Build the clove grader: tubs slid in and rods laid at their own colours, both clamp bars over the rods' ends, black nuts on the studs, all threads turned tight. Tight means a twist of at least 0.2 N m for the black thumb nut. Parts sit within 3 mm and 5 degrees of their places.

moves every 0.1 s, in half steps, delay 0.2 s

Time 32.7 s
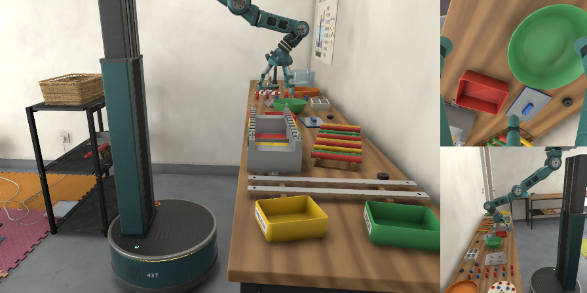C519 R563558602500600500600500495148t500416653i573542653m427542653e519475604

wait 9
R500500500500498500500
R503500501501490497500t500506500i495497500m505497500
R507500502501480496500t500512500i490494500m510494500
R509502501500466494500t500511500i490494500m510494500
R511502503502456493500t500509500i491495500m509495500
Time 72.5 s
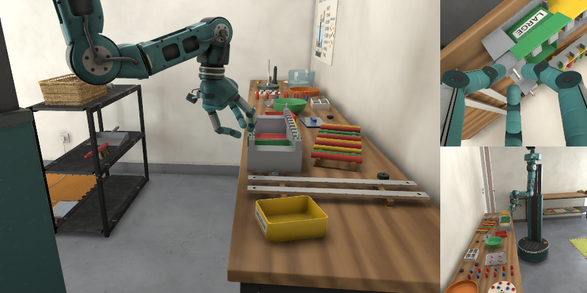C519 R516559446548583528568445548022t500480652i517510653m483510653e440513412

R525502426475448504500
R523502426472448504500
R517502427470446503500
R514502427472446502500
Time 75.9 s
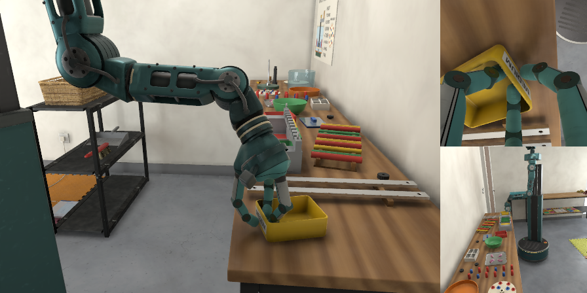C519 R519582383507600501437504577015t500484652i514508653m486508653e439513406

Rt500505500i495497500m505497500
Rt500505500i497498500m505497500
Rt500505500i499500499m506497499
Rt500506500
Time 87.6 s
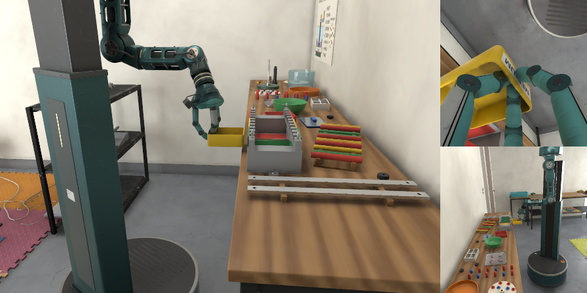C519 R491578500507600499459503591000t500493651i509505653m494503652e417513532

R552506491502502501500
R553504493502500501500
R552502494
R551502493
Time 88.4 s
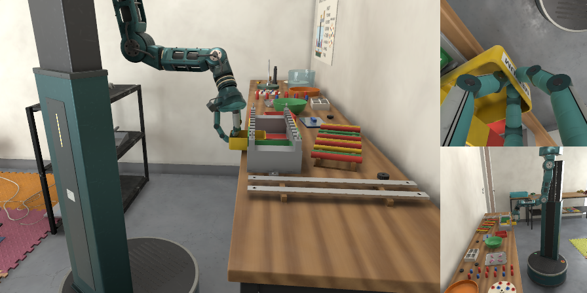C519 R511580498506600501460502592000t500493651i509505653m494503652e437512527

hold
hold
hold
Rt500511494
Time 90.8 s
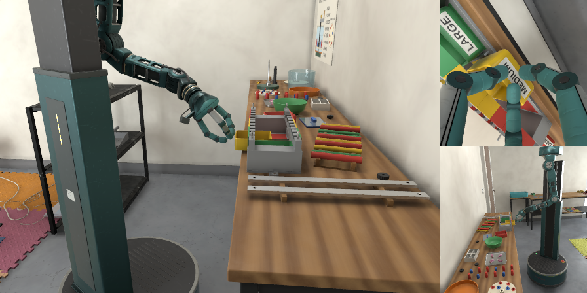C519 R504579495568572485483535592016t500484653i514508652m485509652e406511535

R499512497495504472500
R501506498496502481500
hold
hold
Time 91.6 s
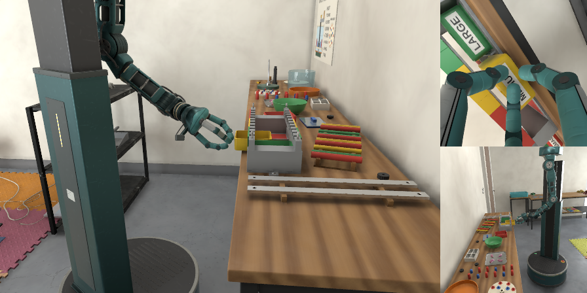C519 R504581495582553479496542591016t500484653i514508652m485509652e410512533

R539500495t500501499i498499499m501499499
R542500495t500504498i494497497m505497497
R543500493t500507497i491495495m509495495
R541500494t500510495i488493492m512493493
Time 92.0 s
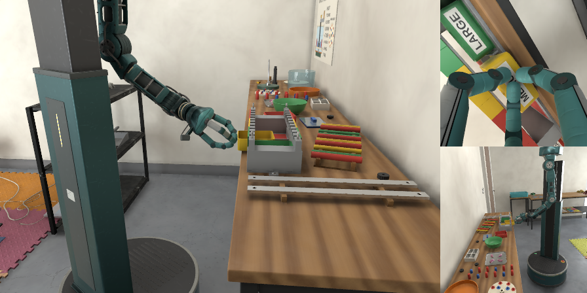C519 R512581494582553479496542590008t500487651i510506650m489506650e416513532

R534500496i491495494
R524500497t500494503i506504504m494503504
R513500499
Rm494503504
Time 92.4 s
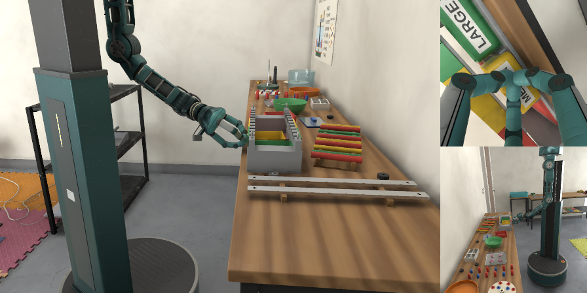C519 R519581493582553479496542591000t500491649i507504649m493504648e423513530

hold
Rt500499501
hold
hold
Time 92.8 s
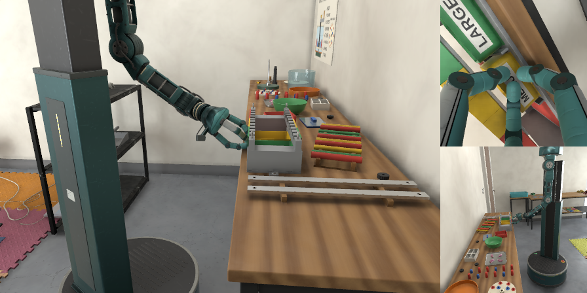C519 R520581493582553479496542591012t500485653i512507652m488507652e424513530

R504500501
R508500503
hold
hold
Rm498501501
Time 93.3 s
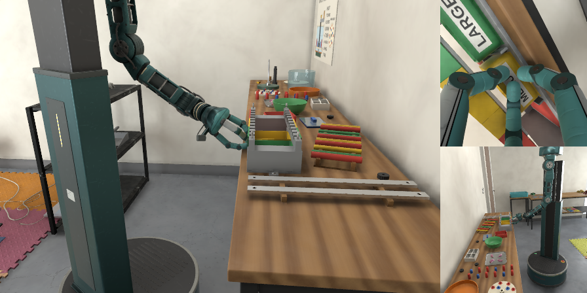C519 R520581493582553480495542590011t500485653i512507652m489506652e425513530

hold
R504498501m497502502
R508498503
R511498502
R511498502m496502501
Rm495503501
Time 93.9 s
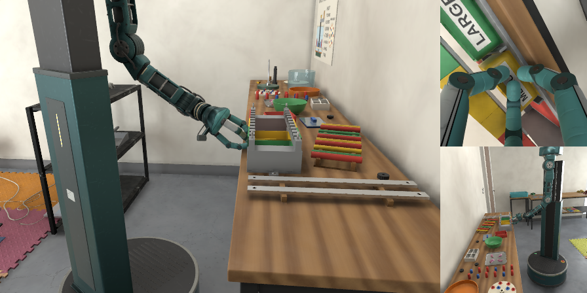C519 R521582494582553480495542590010t500485653i512507652m490506652e425513530

hold
Rm493504502
R506496499t500498500i503502501m491505503
R489494502t500495500i506504501m487507503
R466490504t500496500i507504501m487508503
R443482505502498508500i503502500m489506501
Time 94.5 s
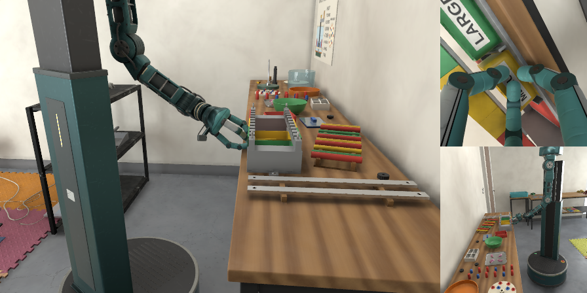C519 R520581494582553480495542590016t500483653i514508653m486508652e424513530

R431476506504496519500m499501500
R446470505505494525500m504497499
R474470502507492526500m506497499
R493470500505490528500
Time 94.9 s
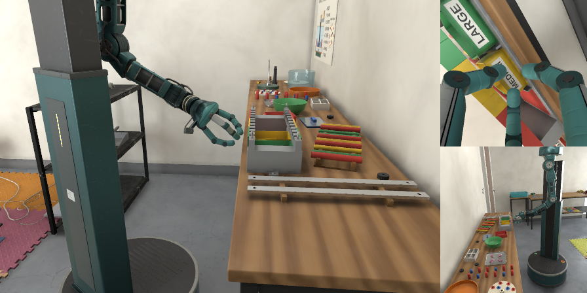C519 R507577495576563483488539591026t500481653i518510653m479512654e408512534

R489470502504488529500
R464464514504488529500
R441462523504490527500
R439474526503494517500
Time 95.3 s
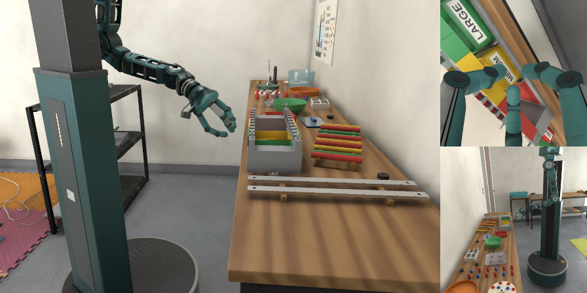C519 R503570496563577491474532591023t500481653i518510653m483510653e402510537

R454488522
R478498512
R496500502
hold
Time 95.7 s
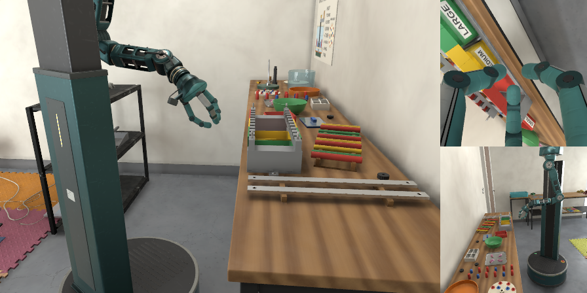C519 R493566501557582493469529591023t500481653i518510653m483510653e394507539

hold
R497502501
R497512501e501512503
R500528500e501528503
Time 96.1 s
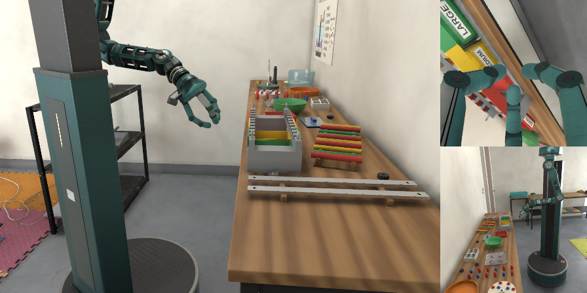C519 R493566501557582493469529591023t500481653i518510653m483510653e394507540

R503540499e502540501
R502544501e502542501
R500538500e499540502
R500524500e499530502
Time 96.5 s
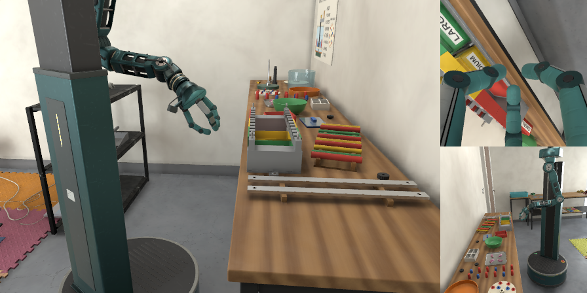C519 R493575501557582493469529591023t500481653i518510653m483510653e394515540

hold
hold
hold
R500502500
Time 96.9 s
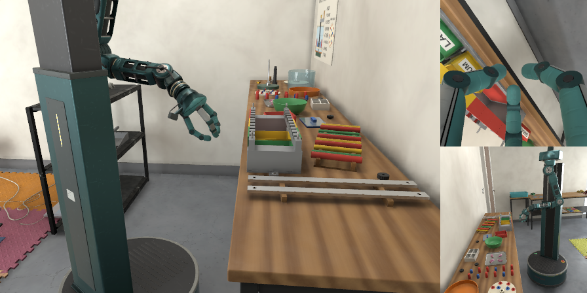C519 R493577501557582493469529591023t500481653i518510653m483510653e394519540

hold
R504494505500498500500
R510482514501498503500
R522464525501498506500
R536446539501496510500
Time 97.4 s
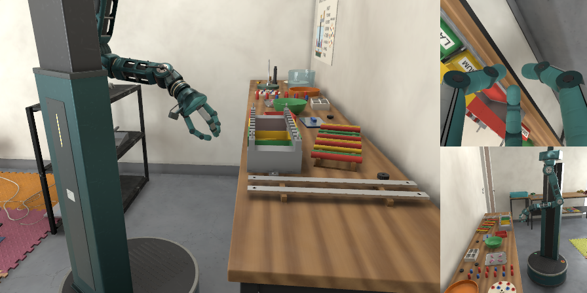C519 R494575503556583494468528590023t500481653i518510653m483510653e394519538

R548438554503494514500
R556438567503494517500
R564448577502494518500
R572468587503492521500
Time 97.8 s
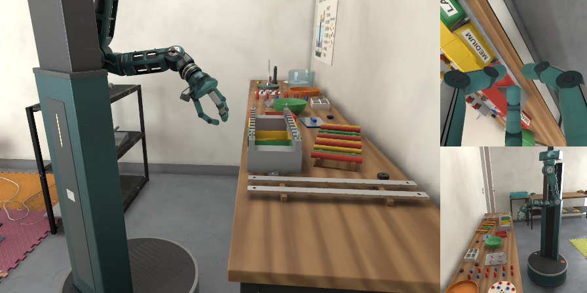C519 R503563513549587496463525590023t500481653i518510653m483510653e403522530

R574484591502492523500
R576488592502492523500
R577488590502492523500
R575492589502492523500
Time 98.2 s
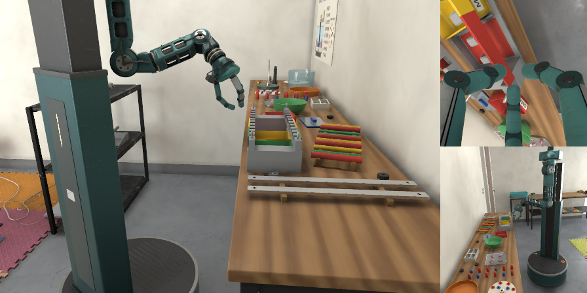C519 R518558532535594499455518587023t500481653i518510653m483510653e429524531

R573506588500492522500
R573524585501494520500
R569536580502494518500
R562542573500494517500
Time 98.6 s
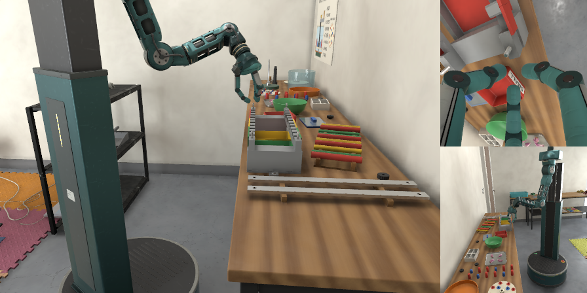C519 R534560552519598500448510585023t500481653i518510653m483510653e454518542

R551538561500494514500
R536528546501496510500
R521520526501498506500
R509508511
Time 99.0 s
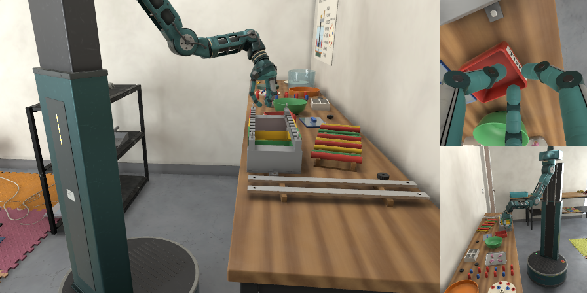C519 R545568566507600501444504583023t500481653i518510653m483510653e470508552

hold
R498500499
hold
hold
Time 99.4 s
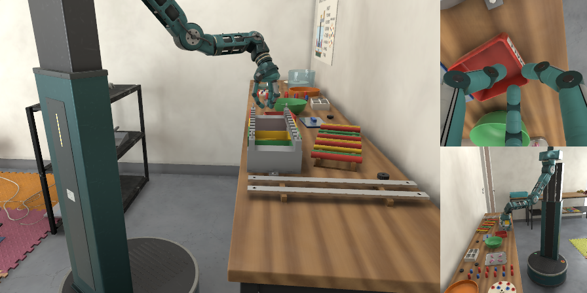C519 R546569567507600501444503583023t500481653i518510653m483510653e472506553

R501516498
R499532497
R499544497
R500548500
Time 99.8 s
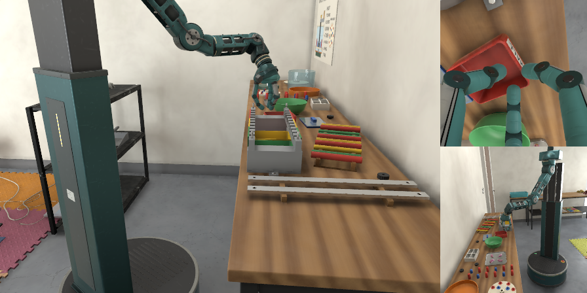C519 R546573567507600501444503583023t500481653i518510653m483510653e473506553

R500542500
R499532502
R500518500
R500504500
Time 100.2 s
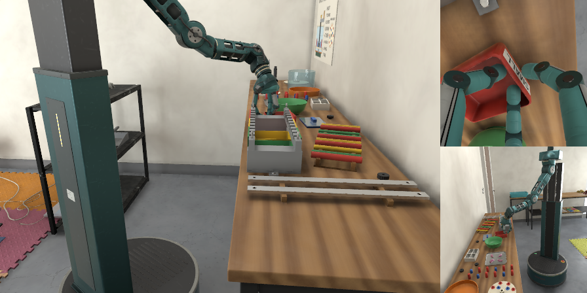C519 R545581567507600501444503583023t500481653i518510653m483510653e475504554

hold
hold
Rt500503500i497498500m503498500
Rt500506500i495497500m505497500
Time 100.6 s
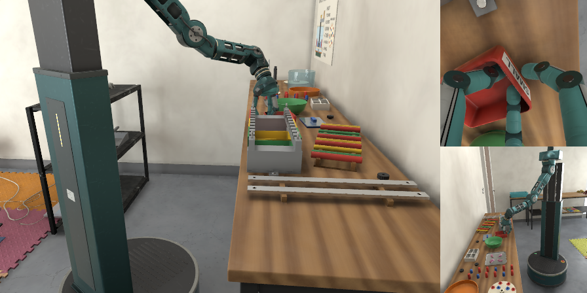C519 R545582567507600501444503583023t500481653i518510653m483510653e475503554

Rm505497500
Rt500506500i495497500m505497500
Rt500506500i495497500m505497500
Rt500506500i495497500m505497500
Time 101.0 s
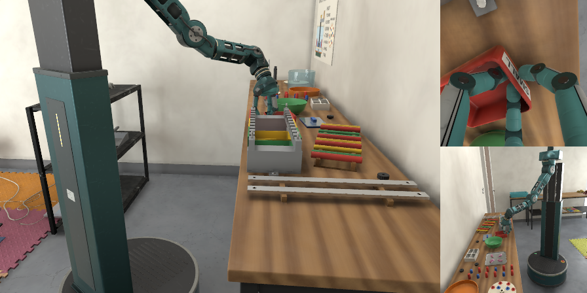C519 R545582567507600501444503583011t500487653i513507653m488507653e475503554

Rt500506499i495497499m506497499
Rt500500499i499499499m506497499
Rt500506497i492495495m507496496
Rt500511494i485491491m512493492
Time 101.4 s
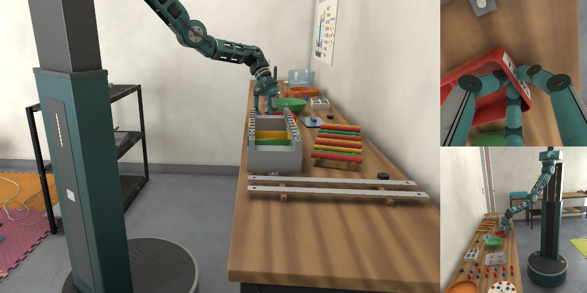C519 R545582567507600501444503583003t500491653i511506653m493504653e475503554

R500498500t500515492i481489487m515491488
R500480500t500513493i481489488m515492489
R500456500
R500432500i483490489
R500414500
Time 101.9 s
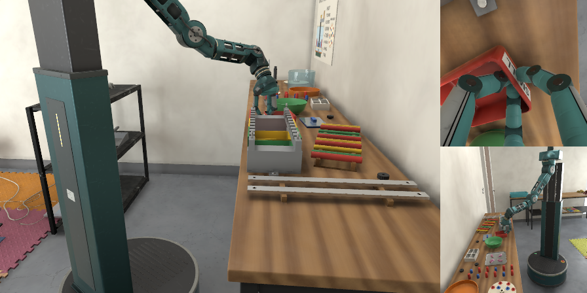C519 R546579567507600501444503583000t500493652i509505653m494504652e473505553

R500400500
R500398500
R500416500
R500442500
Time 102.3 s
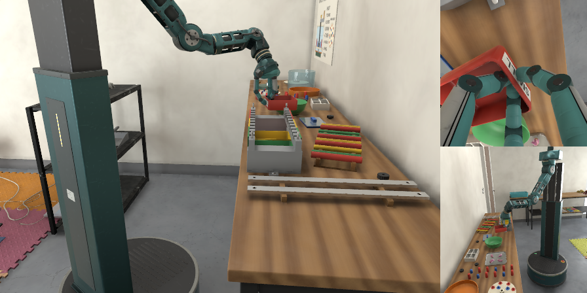C519 R545557567507600501444503583000t500493652i509505653m494504652e472506553

R500470500
hold
Ri483489489m514493491
hold
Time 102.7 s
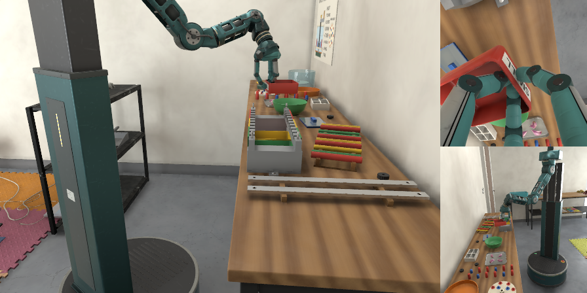C519 R545549567507600501444503583000t500493652i509505653m494504652e473505553

B500500499
B496500491
Ri483489489m515493491 B489500475
Ri483489489m515493491 B481501458
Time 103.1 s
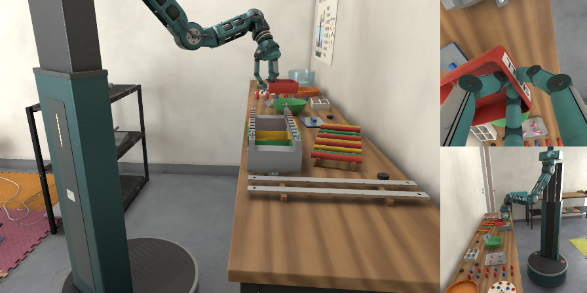C519 R546549566507600501444503583000t500493652i509505653m494504652e473505552

R498496492m515491490 B476501444
B472502436
R498498495 B470502433
B471502436
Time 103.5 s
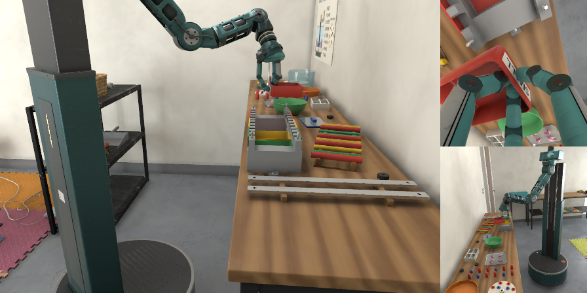C519 R545549537507600500458503591000t500493652i509505653m494504652e471505536

B475501445
B481501457
R501500504 B488501473
R503502505 B495500489
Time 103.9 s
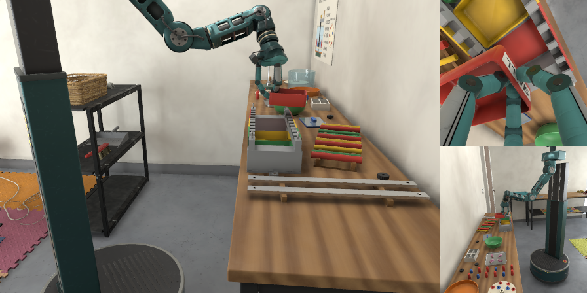C519 R538549506507600499474503596000t500493652i509505653m494504652e466505517

R502502507498498501500
hold
hold
hold
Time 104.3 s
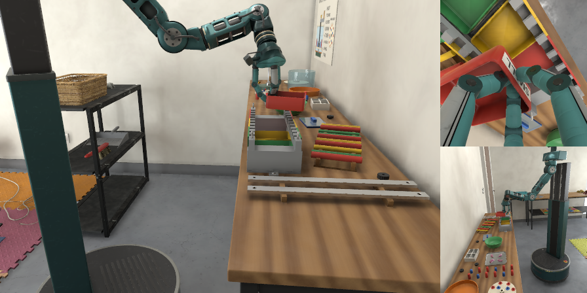C519 R538549503507600498475503597000t500493652i509505653m494504652e465505516

R499498498
hold
hold
hold
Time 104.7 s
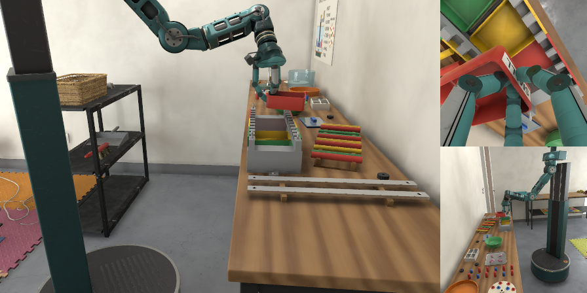C519 R538549503507600498475504597000t500493652i509505653m494504652e465505516

hold
R484500508500498500500
R463504516500496500500
R439508528500494500500
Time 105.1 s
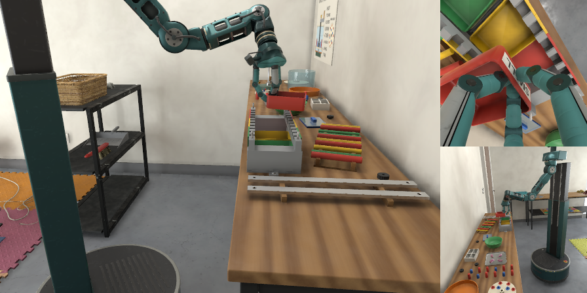C519 R538549504506600498474504597000t500493652i509505653m494504652e464506516

R422510540500492500500
R408512547500490500500
R399512549500490500500
R397514551500490500500
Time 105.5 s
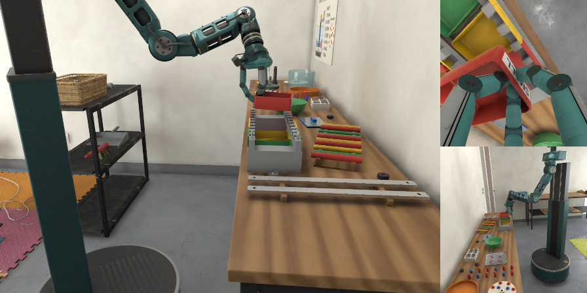C519 R524551510507600498469504595000t500493652i509505653m494504652e450515518

R399518549500490500500
R413546544501490502500
R434574533501494502500
R460590521
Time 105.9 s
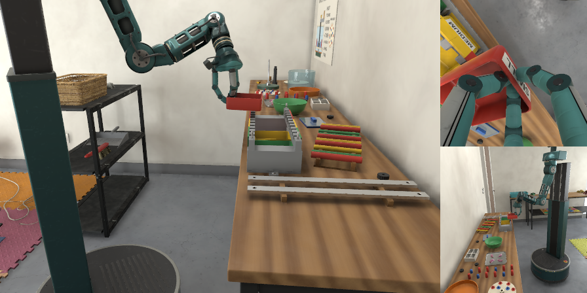C519 R502555521508600499462504593000t500493652i509505653m494504652e430522518

R481590510500498500500
R495572503
R498550500
R500524500
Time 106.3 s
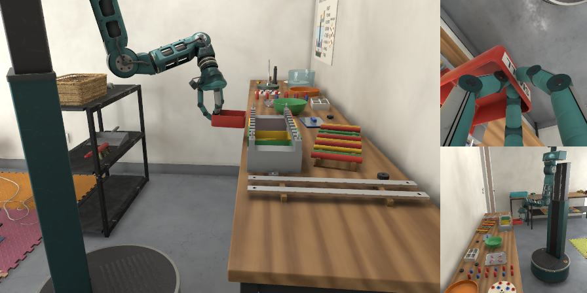C519 R494574524507600499460504592000t500493652i509505653m494504652e422524516

R500508500
hold
hold
R519502497499498496500
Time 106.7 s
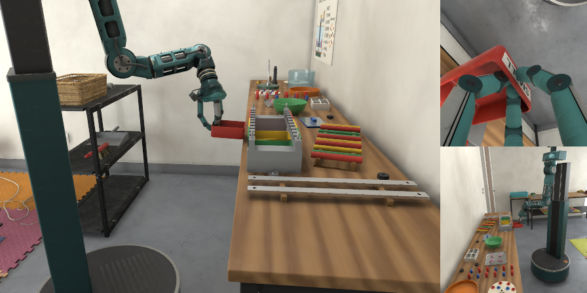C519 R494578524507600499460504592000t500493652i509505653m494504652e422524516

R539506493500498492500
R549506492500498492500
R551504492500500494500
R551502492
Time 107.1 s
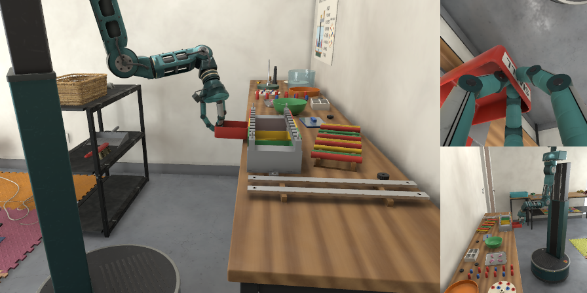C519 R501579523511599499459506591000t500493652i509505653m494504652e426523516

R549502492
R547502495
R540500496
R523498498
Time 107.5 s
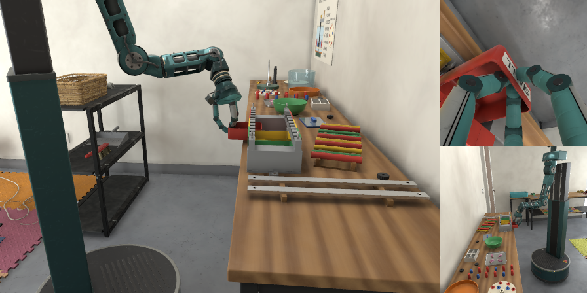C519 R512580522512599499459506591000t500493652i509505653m494504652e435521519

hold
R500500500
hold
hold
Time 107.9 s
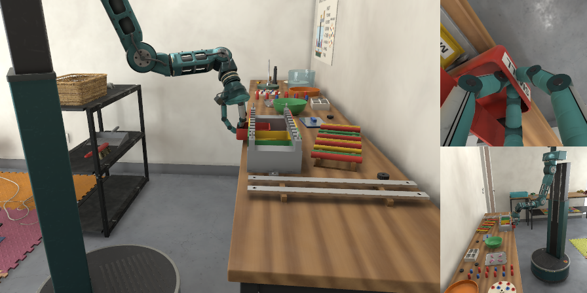C519 R515580522512599499459506591000t500493652i509505653m494504652e438520519

Rt500509495i487492492m512493492
Rt500503499i495497498m504498498
Rt500499500i501500500m499500500
Rt500499500m499501500
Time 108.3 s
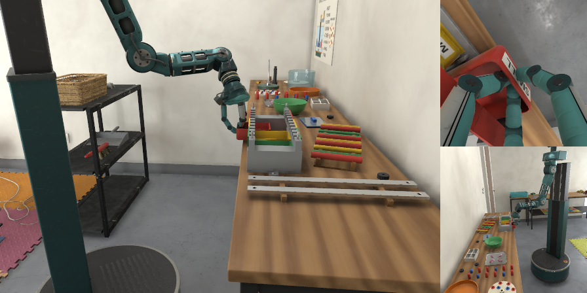C519 R515580522512599499459506591001t500493652i510506653m493504652e438520519

Rt500498499i501501499m499501499
Rt500498499i501501499m498501499
Rt500493500i504502500m495503500
Rt500493500i505503499m494504500
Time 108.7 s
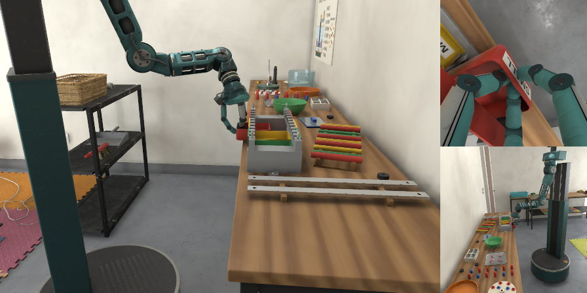C519 R515580522513599499459506591005t500491652i512507653m492505652e438520519

Ri503502500
Ri499500500
R500496500
R500480500m500500501
